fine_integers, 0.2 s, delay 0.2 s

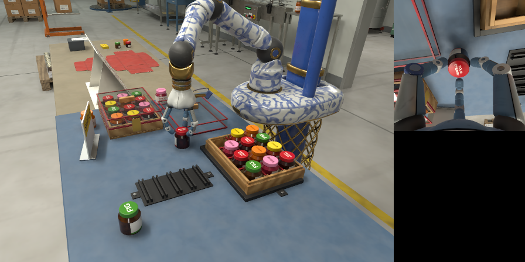R 554 212 67, 0 -1 -100, 63 78 0, 50, tips 0 -34 146, 28 16 146, -29 17 146. Base. Camera 879 1001 545, -38 -78 -49, -90 43 2
55444,21192,6719,10462,29612,-83,5040,0,-3367,14610,2824,1628,14613,-2878,1683,14580,0,0,0

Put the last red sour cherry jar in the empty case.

55390,21180,6384,10454,29604,-63,5181,0,-3324,14645,2922,1654,14684,-2916,1693,14647,1,-1,1
